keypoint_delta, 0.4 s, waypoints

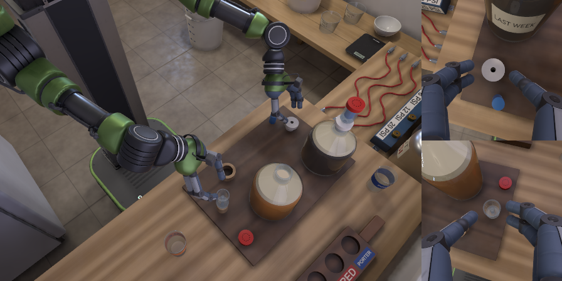R 3 692 291, 52 81 -28, -47 -1 -88, 40, tips 0 -29 145, 12 28 146, -12 28 146. L 242 764 568, 49 82 -30, -61 9 -78, 50, tips 0 34 145, 12 -33 147, -12 -33 147. Base. Camera 853, -1 86 52, 100 1 0

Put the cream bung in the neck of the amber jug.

R499502501505498502499499496t500499500i500501500m500501500 L499504499496500494504499500t500500501i500500500m500500500 B499500500
